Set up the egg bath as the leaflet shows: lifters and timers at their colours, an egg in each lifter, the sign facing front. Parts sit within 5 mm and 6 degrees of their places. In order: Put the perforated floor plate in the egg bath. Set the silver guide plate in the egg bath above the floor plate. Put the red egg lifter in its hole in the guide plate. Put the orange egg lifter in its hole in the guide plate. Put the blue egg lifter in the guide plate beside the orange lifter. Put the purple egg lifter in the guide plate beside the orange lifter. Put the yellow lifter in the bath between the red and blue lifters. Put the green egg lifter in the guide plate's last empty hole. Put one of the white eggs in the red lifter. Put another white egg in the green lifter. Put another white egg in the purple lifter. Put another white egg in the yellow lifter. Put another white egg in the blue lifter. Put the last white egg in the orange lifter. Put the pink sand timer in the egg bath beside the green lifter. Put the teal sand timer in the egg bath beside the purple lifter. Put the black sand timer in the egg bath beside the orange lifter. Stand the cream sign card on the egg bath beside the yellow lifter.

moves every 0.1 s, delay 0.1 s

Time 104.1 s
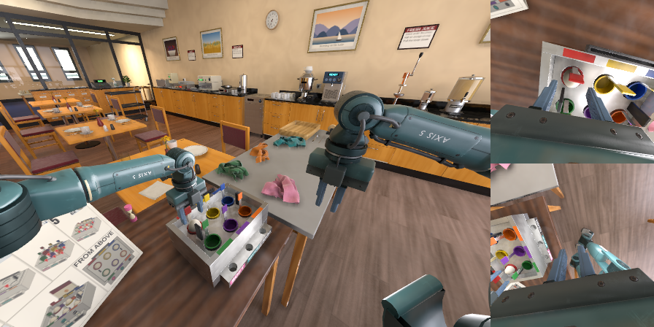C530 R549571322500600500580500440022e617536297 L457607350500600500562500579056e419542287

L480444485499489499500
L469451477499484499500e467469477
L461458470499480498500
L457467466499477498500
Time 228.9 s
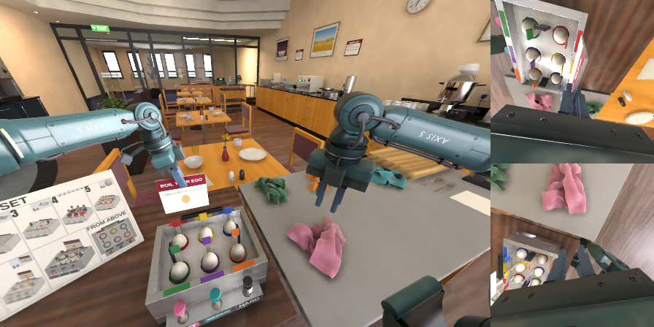C530 R549572322500600500580500440022e617536297 L457580354524597507469501595003e414525282

L510517511
L502506504
hold
hold
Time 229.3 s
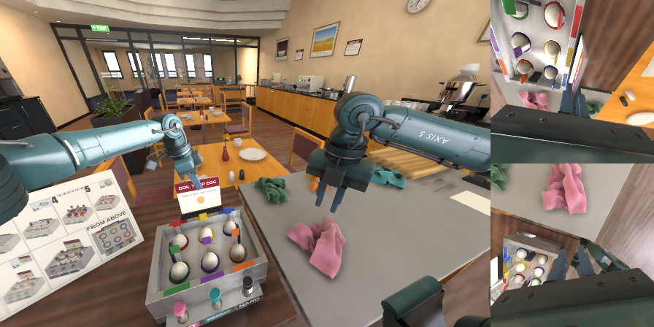C530 R549572322500600500580500440022e617536297 L464587360524597508468500595003e422530286

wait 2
L499499500
hold
L499500500
hold
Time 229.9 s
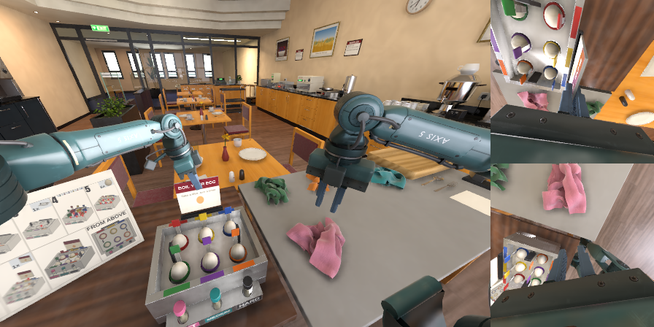C530 R549572322500600500580500440022e617536297 L463587360524597508468500595003e421530286

hold
L501500499499499500500
L501500498
L501502498
L500504499500500499500
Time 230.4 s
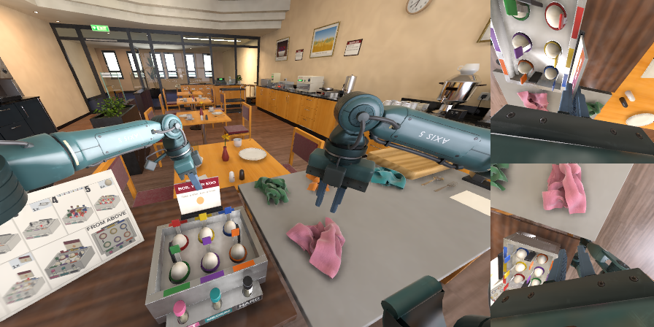C530 R549572322500600500580500440022e617536297 L464587359524597507468501595003e421530286

hold
L500501500
hold
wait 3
L501500501500500501500
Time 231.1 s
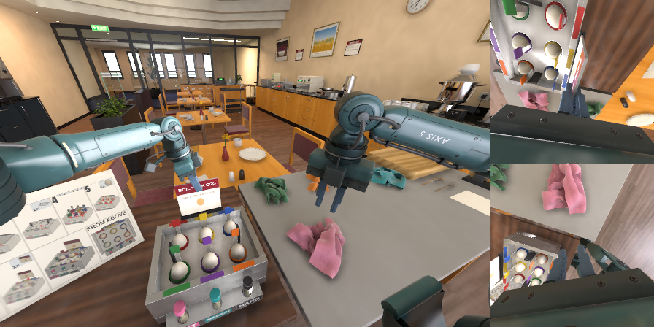C530 R549572322500600500580500440022e617536297 L464588359525597507468501595003e421531286

L501502501
L501504500
L500504500
hold
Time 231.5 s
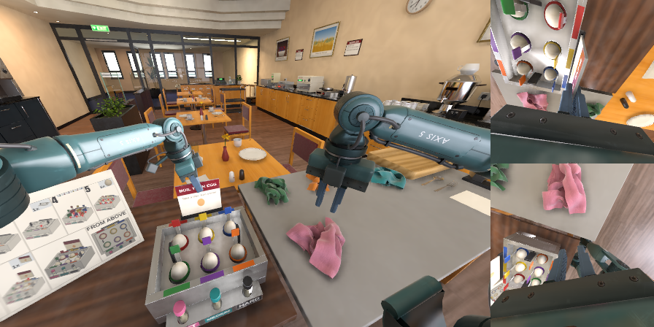C530 R549572322500600500580500440022e617536297 L464589359524597507468501595003e421531286

hold
L500504500
L500508500
L500511500
L500513500
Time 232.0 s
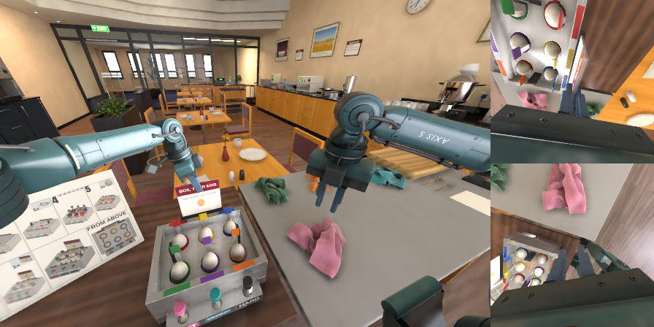C529 R549572322500600500580500440022e617536297 L464589360525597508468501595003e421532287

L501513500
L501511500499500502518
L502510500
hold
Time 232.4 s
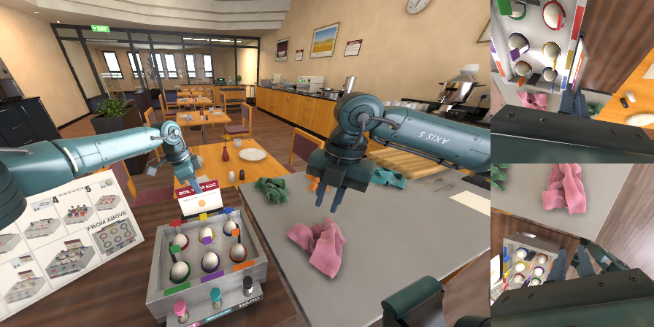C529 R549572322500600500580500440022e617536297 L463591360526596508467501595004e420533287

hold
hold
hold
hold
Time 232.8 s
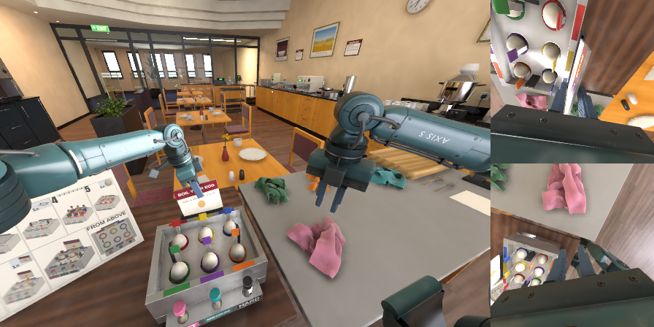C529 R549572322500600500580500440022e617536297 L464593359524597507468501595022e421533287

L500499500
L500495500
L500480500
L499464499
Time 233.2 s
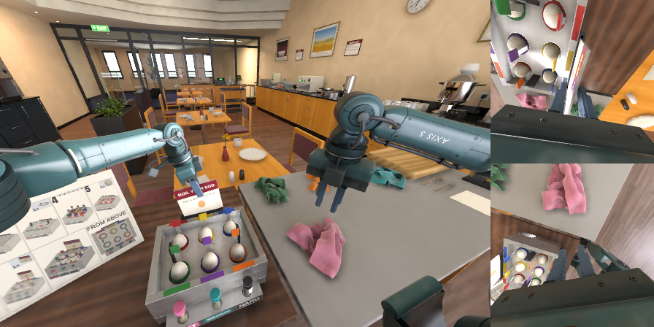C530 R549572322500600500580500440022e617536297 L464591359524597507468501595022e421533286

L494451491
L487447482500500500538
L478453470e470469476
L471464462
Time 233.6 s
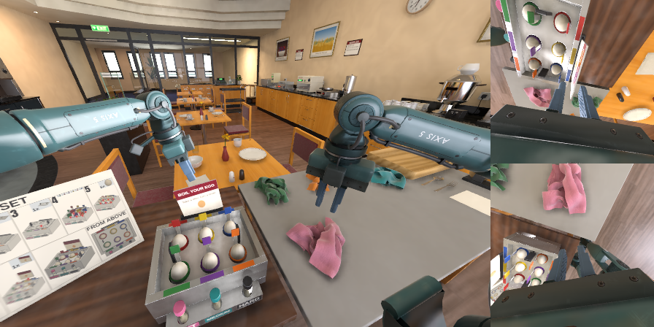C530 R549572322499600500580500440022e617536297 L460571354524597508468500595030e417523283

L470484460
L473502464
L483507477
hold
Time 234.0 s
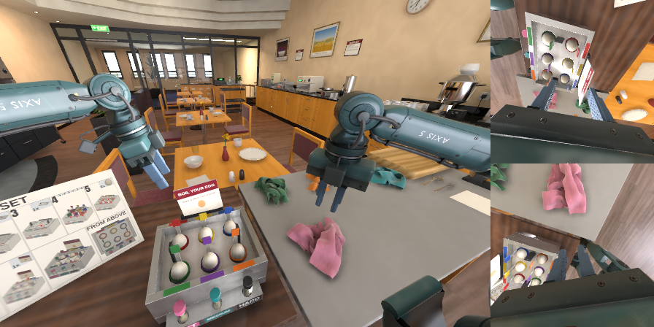C530 R549571322499600500580500440022e617536297 L448565338524597508467500595060e400516269

hold
hold
hold
hold
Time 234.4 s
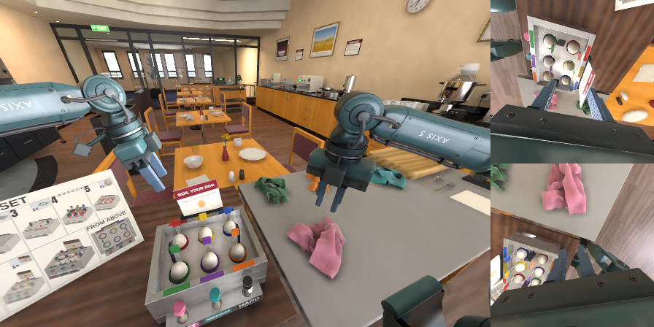C530 R549572322499600500580500440022e617536297 L448565338524597508468501595060e398516268

L510503515501500498470
L520506531502500495500
L527515542503500493500
L528522544503500493500
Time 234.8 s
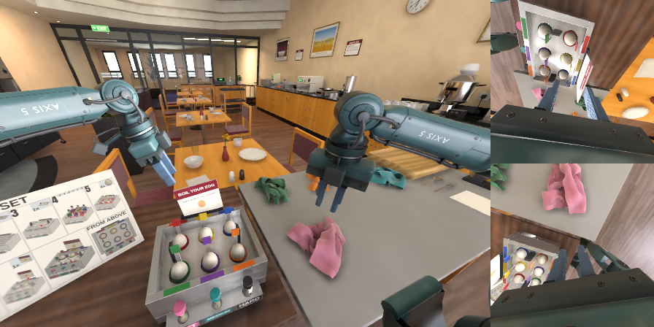C530 R549571322500600500580500440022e617536297 L453567346529595509468501595043e403518272

L522529534502500494500
L513530520502500496500
L505520509
L501507503501500500500
